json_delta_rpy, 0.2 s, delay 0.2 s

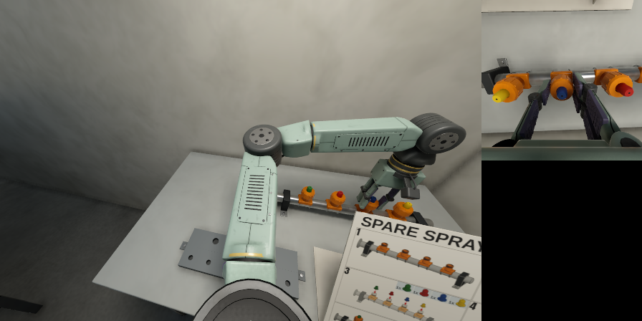R 597 -349 107, -1 0 -100, 13 99 0, 38. Base. Camera 239 12 532, 75 11 -65, 15 -99 0

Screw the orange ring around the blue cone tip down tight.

{"arm": {"position": {"x": -0.6, "y": -0.4, "z": -0.2}, "rotation": {"roll": -0.1, "pitch": -0.2, "yaw": -22.8}, "grip": 0.24}}
